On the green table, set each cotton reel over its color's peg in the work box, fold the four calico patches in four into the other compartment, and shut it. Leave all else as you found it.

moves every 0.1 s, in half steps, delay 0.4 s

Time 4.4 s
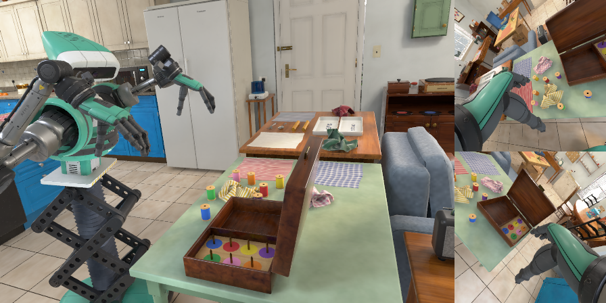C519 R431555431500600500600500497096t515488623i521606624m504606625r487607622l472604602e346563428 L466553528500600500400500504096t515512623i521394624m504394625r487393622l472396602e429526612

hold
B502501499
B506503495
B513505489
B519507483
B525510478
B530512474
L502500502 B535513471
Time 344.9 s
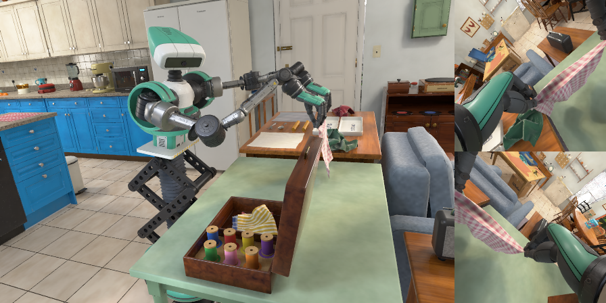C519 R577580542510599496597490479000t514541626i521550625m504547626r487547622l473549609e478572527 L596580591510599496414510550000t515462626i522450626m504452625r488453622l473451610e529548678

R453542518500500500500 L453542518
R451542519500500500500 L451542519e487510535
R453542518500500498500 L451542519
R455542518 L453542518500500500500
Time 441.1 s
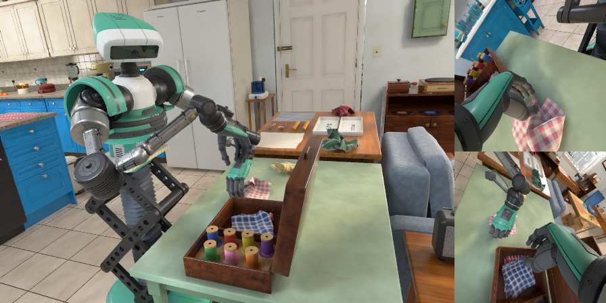C519 R496587488500600500576500565025t515527624i521567625m504567625r488567621l472569609e411572437 L498635523507600500563495577026t515473624i521433625m504433625r488433621l473430609e486580619

L500500500
hold
Lt500497500i500503500m500503500r500502500l500502500
Lt500495500i500505500m500505500r500504500l500505500
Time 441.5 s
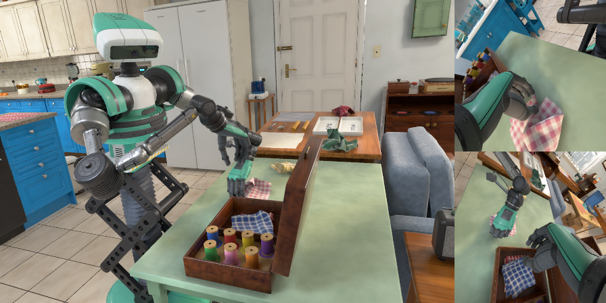C519 R496587488500600500576500565025t515527624i521567625m504567625r488567621l472569609e411572437 L498636524505600500563497577026t515473624i521433625m504433625r488433621l473430609e485580618

Lt500495500i500505500m500505500
Lt500495500i500505500m500505500r500504500l500505500
Lt500495500i500505500m500505500r500504500l500505500
Lt500495500i500505500m500505500r500504500l500505500
Lt500495500i500505500m500506500r500504500l500505500
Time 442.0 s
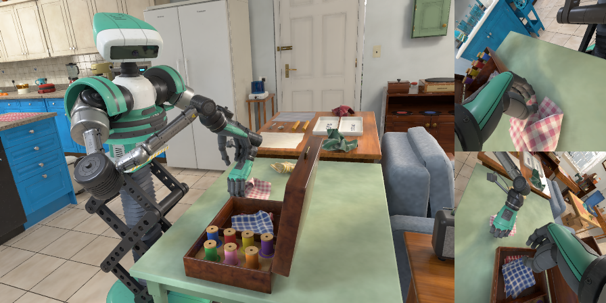C519 R496587488500600500576500565025t515527624i521567625m504567625r488567621l472569609e411572437 L498636524505600500563497577019t515470624i521437625m504436625r488436621l473434609e485580618

Lt500495500i500506500m500506500r500504500l500505500
Lt500495500i500506500m500506500r500504500l500505500
Lt500495500i500506500m500506500r500504500l500505500
Lt500493499i500507498m501506499r500504500l500505500
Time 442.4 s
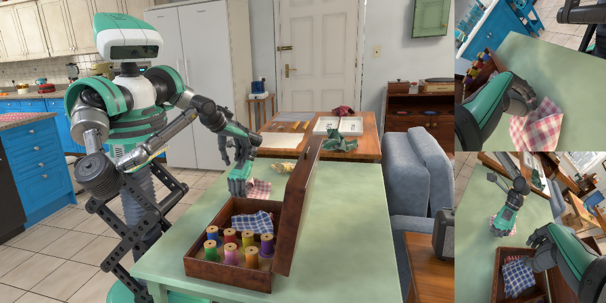C519 R496587488500600500576500565025t515527624i521567625m504567625r488567621l472569609e411572437 L498636524505600500563497577007t515464625i521442626m504443626r488441621l473440609e485580618

Lt500492499r500504500l500505500
Lt500493497r500507500l500504500
Lt501487496i499507498m500505498
Lt501482494i498509497m500506497
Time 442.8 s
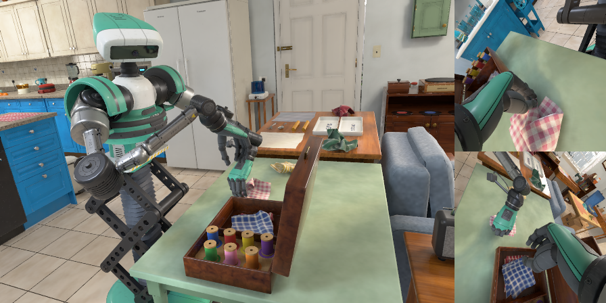C519 R496587488500600500576500565025t515527624i521567625m504567625r488567621l472569609e411572437 L498636524505600500563497577000t515462626i522447626m503449627r488446621l473446609e486580618

hold
hold
L500500500498500500500
L502500502
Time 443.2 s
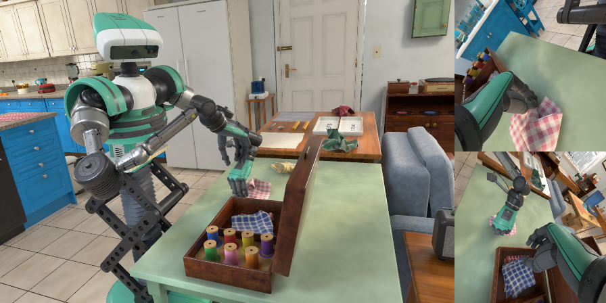C519 R496587488500600500576500565025t515527624i521567625m504567625r488567621l472569609e411572437 L498636524505600500563497577000t515463626i522450626m504451626r488453622l472451609e486580618

L502500502498500502500
L502502502
L500502502
L501500504498500500500
hold
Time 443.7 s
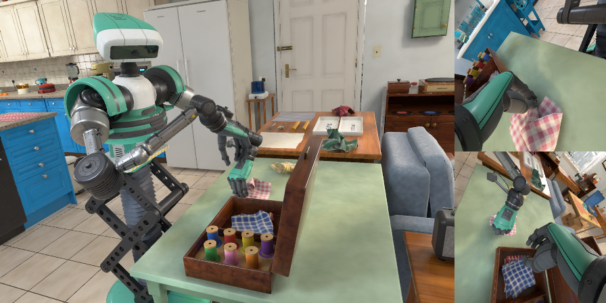C519 R496587488500600500576500565025t515527624i521567625m504567625r488567621l472569609e411572437 L498636524504600499563498577000t514463626i521450625m503451626r488453621l473451609e485580619

hold
hold
R500500500
hold
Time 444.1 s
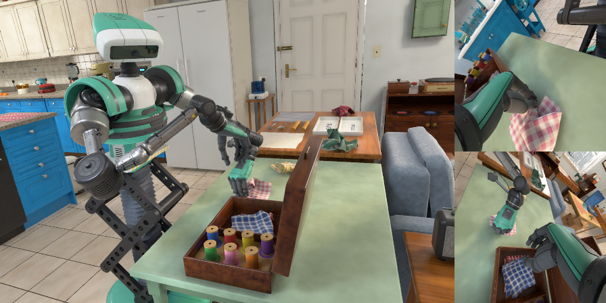C519 R496587488500600500576500565025t515527624i521567625m504567625r488567621l472569609e411572437 L498636524503600498563499577000t514463626i521450625m503451626r488453621l473451609e485580619

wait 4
L500496502
L501488504500498502500
L503480505500496502500
L504476507500496502500
L502474508502494502500
L502474508503494503500
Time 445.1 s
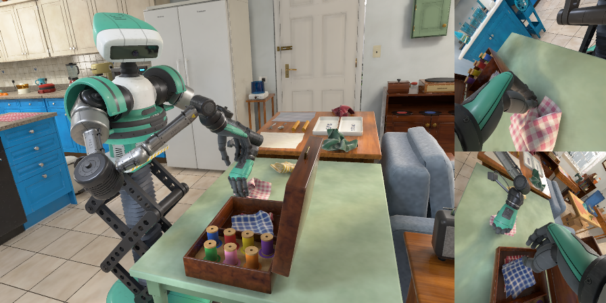C519 R496588488500600500576500565025t515527624i521567625m504567625r488567621l472569609e411572437 L498636525503600498563499577000t514463626i521450625m503451626r488453621l473451609e485580619

L502474508
L501478506500496502500
L501484504
L501488504500498502500
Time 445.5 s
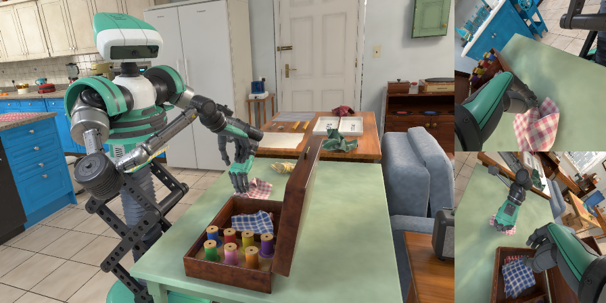C519 R496587488500600500576500565025t515527624i521567625m504567625r488567621l472569609e411572437 L499631526502600499560500580000t514463626i521450625m503451626r488453621l473451609e486579621

hold
hold
L500500500
hold
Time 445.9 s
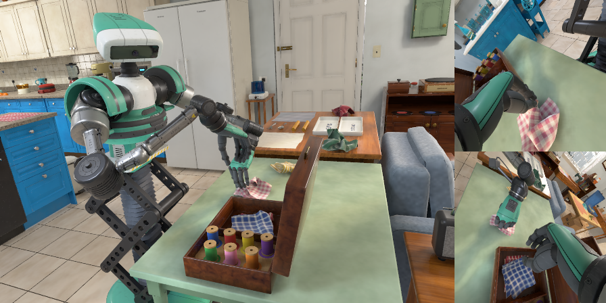C519 R496587488500600500576500565025t515527624i521567625m504567625r488567621l472569609e411572437 L499627527500600500558500581000t514463626i521450625m503451626r488453621l473451609e486577623

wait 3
R498502509500506500500t500494500i500505500m500505500r500505500l500505500 L501492506500496500500
R495506517500510500500 L502484512500492500500
R492510528500514500500m500504500r500504500l500504500 L504476520500490500500
R491514535500516500500 L505472523500488500500
R490516539500518500500 L505470525500486500500
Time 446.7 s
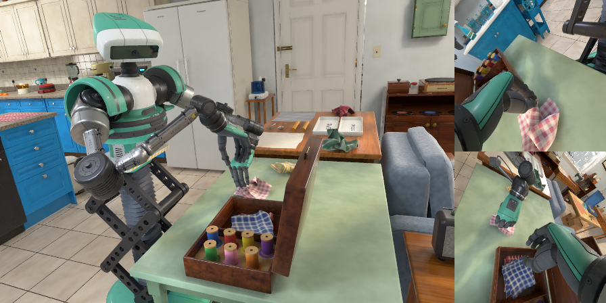C519 R496587488500600500576500565025t515527624i521567625m504567625r488567621l472569609e411572437 L499626527500600500558500581000t514463626i521450625m503451626r488453621l473451609e486577623

R492518539500518500500 L507470525500484500500
R493518534500518498500 L507470525500486500500
R495520534500516500500 L507470525500486500500
R497522533500514500500 L505472525500484500500
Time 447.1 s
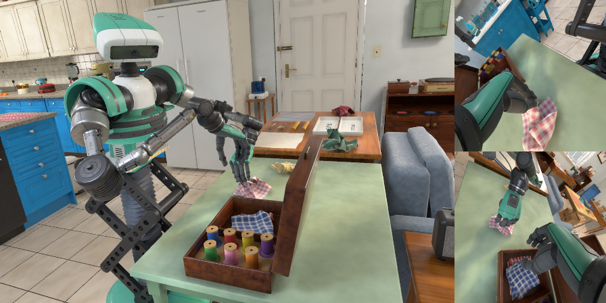C519 R494590493500600500581500558036t515521624i521572625m504572625r488572622l472574609e410574438 L500622531500600500553500585000t514463626i521450625m503451626r488453621l473451609e485575628

R497526533500514500500 L506474529500482500500e491474537
R498528531500512500500 L509478531500480500500
R500528531500512500500 L509482533500480500500
R500528531500512500500 L509486535500478500500
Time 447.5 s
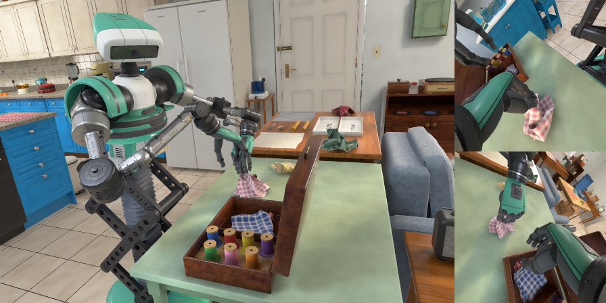C519 R493594501500600500588500547036t515521624i521572625m504572625r488573622l472575609e411577440 L502616536500600500543500590000t514463626i521450625m503451626r488453621l473451609e484572634

R500526531500512498500 L510488537502478500500
R498526531500512498500 L510490537500476500500
R498528531500512500500 L510492537500476500500
R500528531500512500500 L510494537500476500500
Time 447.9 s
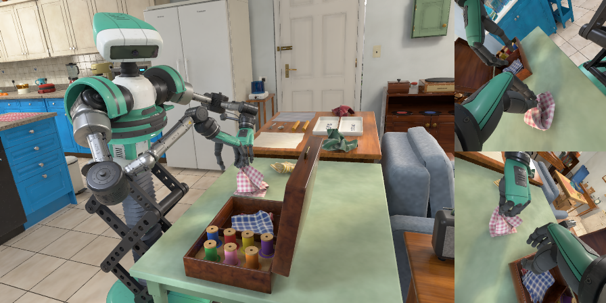C519 R493599508499600500592501539036t515521624i521572625m504572625r488573622l472575609e413581444 L503611543500600499530500595000t514463626i521450625m503451626r488453621l473451609e481567642

R502528528500512500500 L512496538500476500500
R504528528500510500500 L512500538500476500500
R504530528500510500500 L510502537500476500500
R504530528500510500500 L510506537500476500500
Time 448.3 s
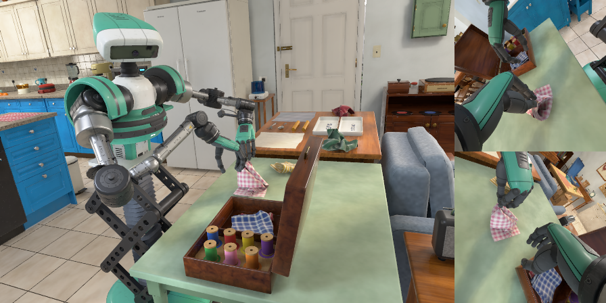C519 R492605514500600500595500530036t515521624i521572625m504572625r488573622l472575609e415585448 L505609550500600500513500599000t514463626i521450625m503451626r488453621l473451609e477562650

R506530529500510498500 L510510537500478500500
R508530527500508498500 L512514536500478500500
R508530527500508500500 L511514534502478500500
R507526525500508500500 L509514531502480500500
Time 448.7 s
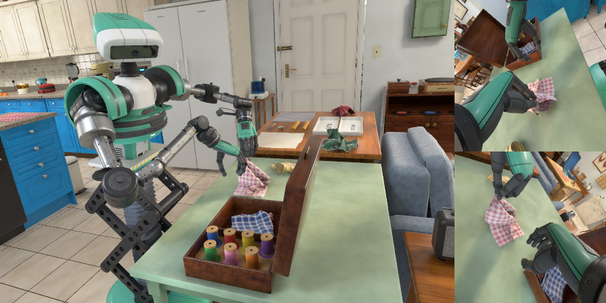C519 R493611520499600500597501523036t515521624i521572625m504572625r488573622l472575609e416589453 L508609558500600500495500600000t514462626i521450625m504455624r488453621l473451609e471556657

R505524522500508500500 L508512527500482500500
R503520516e506504511 L507508523500486500500
R502514512500504500500 L504506518500490500500
R501506506
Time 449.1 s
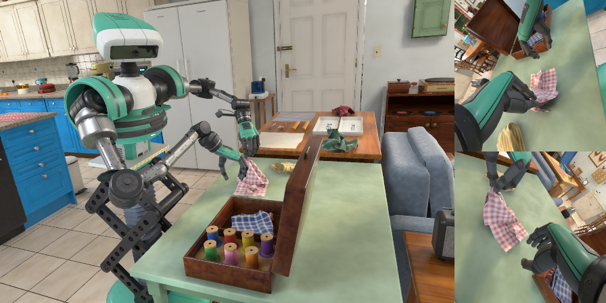C519 R495618526500600500599500516036t515521624i521572625m504572625r488573622l472575609e418592459 L510611566500600500479500598000t513462626i521450625m504455624r488453621l473451609e467550662

L500500502
hold
hold
hold
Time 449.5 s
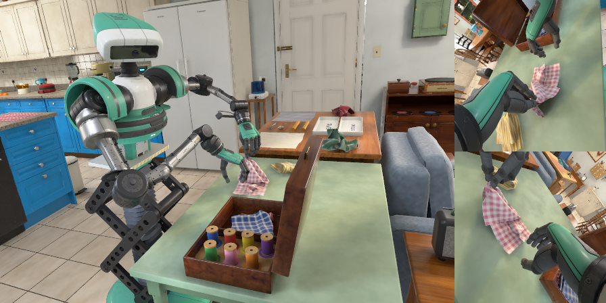C519 R495622530500600500599501512036t515521624i521572625m504572625r488573622l472575609e419594462 L511614571500600500469500595000t513462626i521450625m504455624r488453621l473451609e464546665

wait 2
R501506506502494498500t500502500r500498500l500498500
R502512512502486498500t501506499i500498500m500499500
R501520516500478500500t500502500i500499500m500498500
R502524520500474498500t500502500m500499500
R502528520500474498500t500505500i500498500m500498500
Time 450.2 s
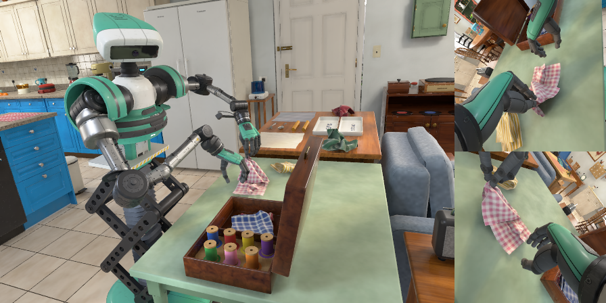C519 R495622530500600500599500512036t515521624i521572625m504572625r488573622l472574609e419594462 L511614571500600500468500595000t513462626i521450625m504455624r488453621l473451609e464546665

R502528518500476498500t500500501i500501500m500499500
R501528512502482500500t500498500i500499500
R499526506502488500500
R500522502500492500500
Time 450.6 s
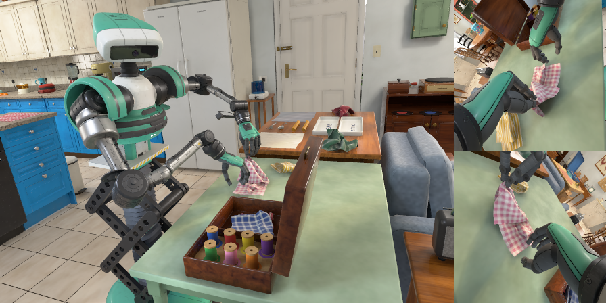C519 R496627534501600500596499528031t515525624i521571625m504571625r488571621l472573609e419594462 L511614571500600500468500595000t513462626i521450625m504455624r488453621l473451609e464546665

R500516502
R500508502 L500500500
hold
hold
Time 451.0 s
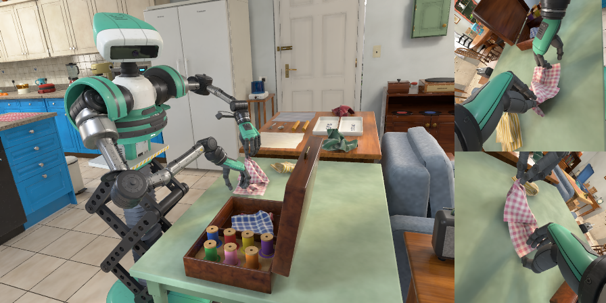C519 R496633536501600501592498539030t515524624i521570625m504570625r488571621l472573609e419594462 L511614571500600500468500595000t513462626i521450625m504455624r488453621l473451609e464546665

hold
R500500500
R500502500
R500504500
R500506500
R500506500
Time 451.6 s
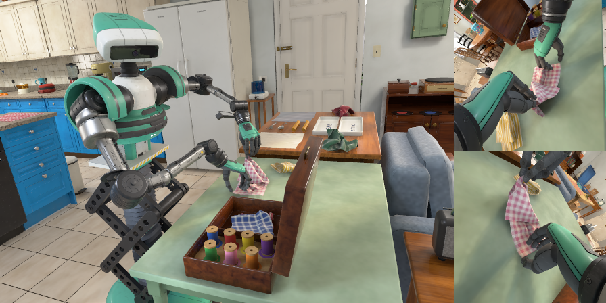C519 R496634536502600500592498540031t515524624i521569625m504570625r488571621l472573609e418594462 L511614571500600500468500595000t513462626i521450625m504455624r488453621l473451609e464546665

R498504500
R498504500
R500506500
R500506500
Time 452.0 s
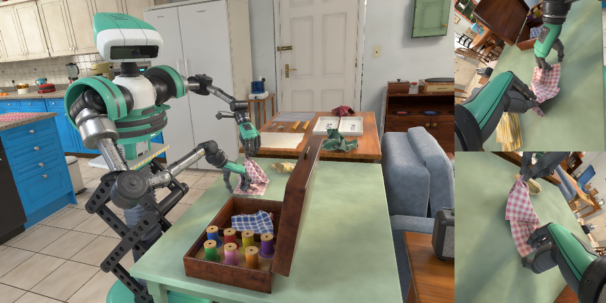C519 R496635536502600500592498540031t515524624i521569625m504570625r488571621l472573609e418594462 L511614571500600500468500595000t513462626i521450625m504455624r488453621l473451609e464546665

R500504500
R500504500
R500504500
R500504500
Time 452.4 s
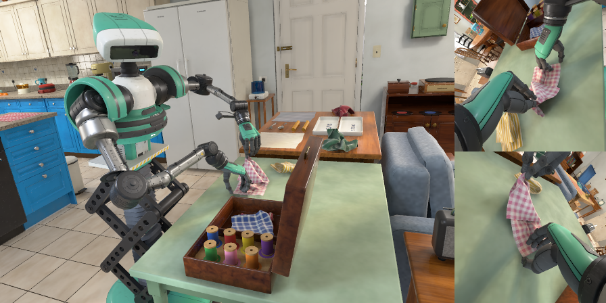C519 R496637537502600500592498540031t515524624i521569625m504570625r488571621l472573609e418595462 L511614571500600500468500595000t513462626i521450625m504455624r488453621l473451609e464546665

R500506500
hold
Rt500500501i500501501
hold
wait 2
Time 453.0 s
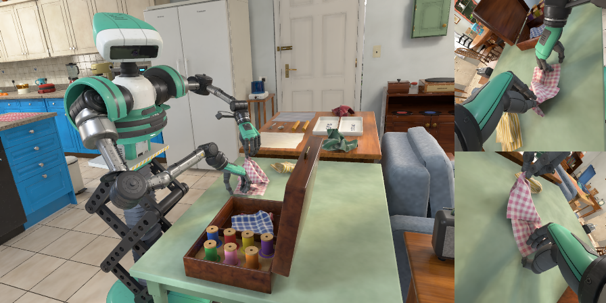C519 R496637537502600500592498540030t515524624i521569625m504569625r488571621l472573609e418595462 L511614571500600500468500595000t513462626i521450625m504455624r488453621l473451609e464546665

Rt500506500i500494500m500495500r500495500l500495500
R500506498500500502500
Rt500507499i500493499m500495500r500495500l500495500
Rt501507499i500493499m500495500r500495500l500495500
R500504500498500500500t500506500m500495500r500495500l500495500
Ri500496500m500495500r500495500l500495500
R500506500t500506499i500496500m500495500r500495500l500495500
R500506498t501507499i500496500m500495500r500495500l500495500
